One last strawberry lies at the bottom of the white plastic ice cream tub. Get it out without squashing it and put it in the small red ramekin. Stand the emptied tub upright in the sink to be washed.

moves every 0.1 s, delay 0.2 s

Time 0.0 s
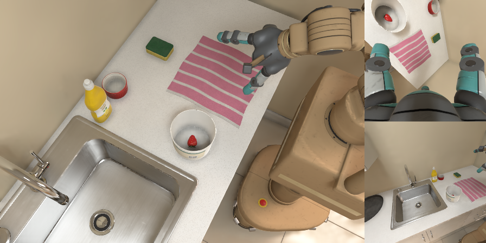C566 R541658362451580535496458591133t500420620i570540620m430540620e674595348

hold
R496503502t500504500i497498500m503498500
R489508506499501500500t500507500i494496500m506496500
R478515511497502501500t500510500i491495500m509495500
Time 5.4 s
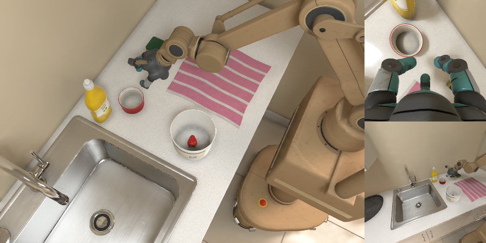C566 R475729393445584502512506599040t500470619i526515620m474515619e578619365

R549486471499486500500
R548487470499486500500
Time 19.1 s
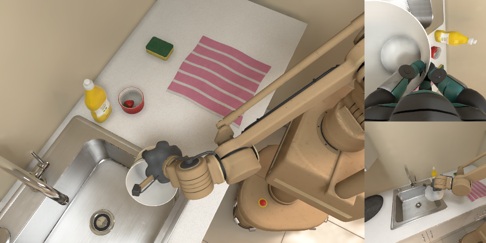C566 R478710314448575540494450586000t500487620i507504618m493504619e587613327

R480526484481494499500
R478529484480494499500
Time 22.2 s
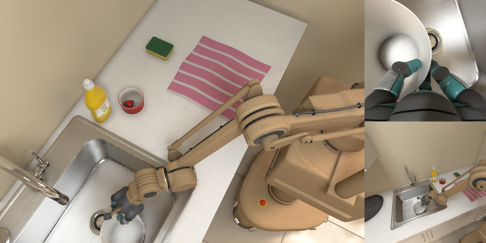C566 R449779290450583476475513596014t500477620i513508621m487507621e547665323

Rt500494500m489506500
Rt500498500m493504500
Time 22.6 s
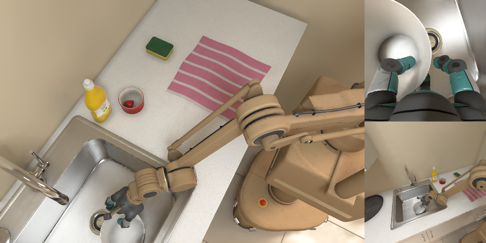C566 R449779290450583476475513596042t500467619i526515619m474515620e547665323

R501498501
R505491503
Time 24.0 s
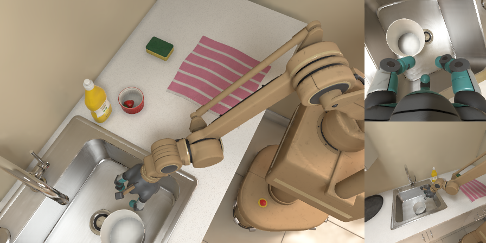C566 R466735299450583476475513596044t500467620i528516619m472516619e570624331

hold
hold
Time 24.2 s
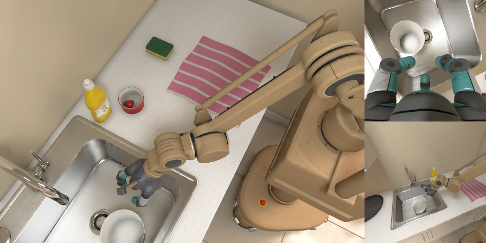C566 R467730299450583476475513596044t500467620i528516619m472516619e573621332

hold
hold
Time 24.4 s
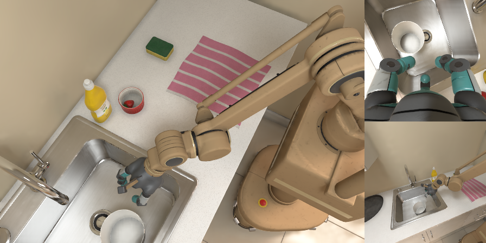C566 R467729299450583476475513596044t500467620i528516619m472516619e573621332

hold
hold
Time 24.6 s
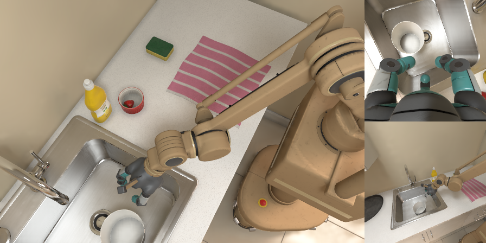C566 R467729299450583476475513596044t500467620i528516619m472516619e573621332

hold
hold
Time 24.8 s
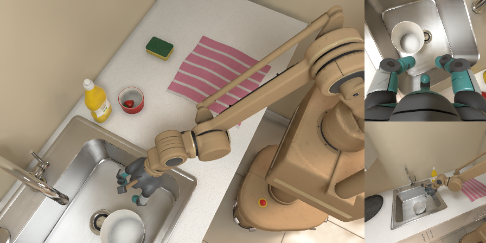C566 R467729299450583476475513596044t500467620i528516619m472516619e573621332

hold
hold
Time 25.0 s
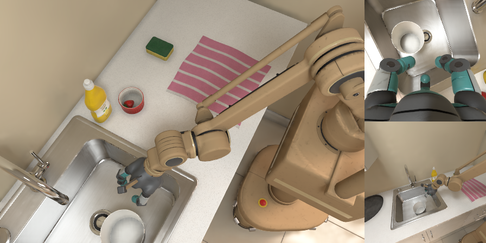C566 R467729299450583476475513596044t500467620i528516619m472516619e573621332

done
